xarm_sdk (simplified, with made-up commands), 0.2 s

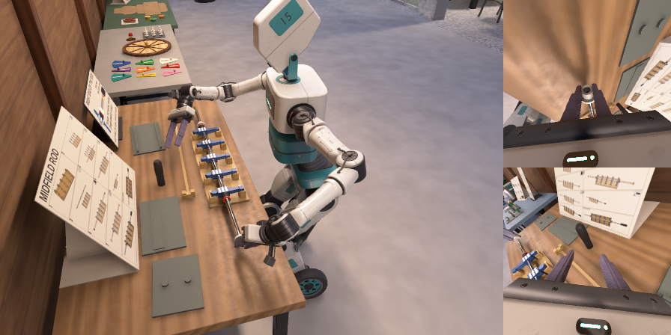R 571 33 117, 33 76 -56, 66 -61 -44, 64. L 335 583 48, 42 -52 -74, 90 12 43, 25. Base. Camera 405 1458 994, -10 -80 -59, -99 13 -2
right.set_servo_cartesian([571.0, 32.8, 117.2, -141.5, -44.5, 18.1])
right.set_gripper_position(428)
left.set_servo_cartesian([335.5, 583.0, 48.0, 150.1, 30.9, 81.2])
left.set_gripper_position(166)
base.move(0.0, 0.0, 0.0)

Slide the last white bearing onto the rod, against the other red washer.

right.set_servo_cartesian([570.9, 32.8, 117.1, -141.5, -44.5, 18.1])
left.set_servo_cartesian([338.4, 560.6, 48.0, 150.0, 30.9, 81.2])
left.set_gripper_position(2)
base.move(0.0, 0.1, 0.0)
